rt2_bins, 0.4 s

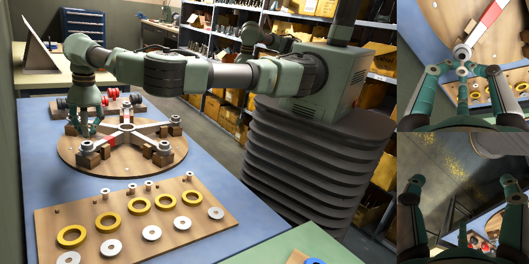R 429 -145 199, 0 0 -100, 0 100 0, 142, tips 0 -82 147, 71 41 147, -71 41 147. L 477 595 134, 0 0 -100, -7 -100 0, 10, tips 0 11 146, 12 -7 146, -12 -7 146. Base. Camera -241 957 523, 57 -71 -42, -74 -66 12

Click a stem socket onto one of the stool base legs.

0 128 128 128 128 128 128 0 128 128 128 128 128 128 128 128 128 128 128 125 128 128 128 255 128 128 128 128 128 128 128 128 128 128 128 128
